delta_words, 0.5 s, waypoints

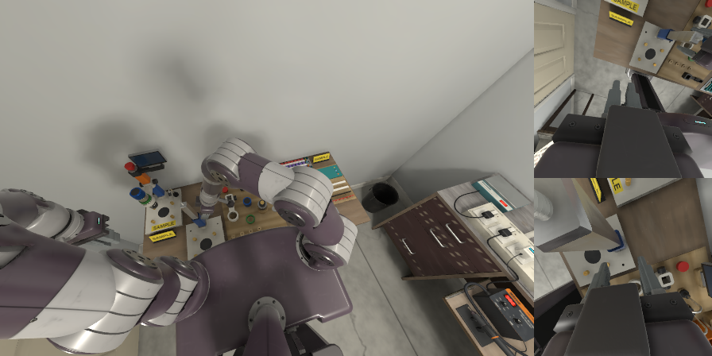R -275 757 287, -38 92 -3, -9 0 100, 52. L -435 515 110, 0 100 1, 91 0 41, 13. Base. Camera 931, 0 86 52, 100 0 0

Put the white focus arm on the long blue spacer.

R right 43 down 22 away 24 tipnear 3 cw 25 tipright 23 open 1 L right 0 tipaway 0 B500500500
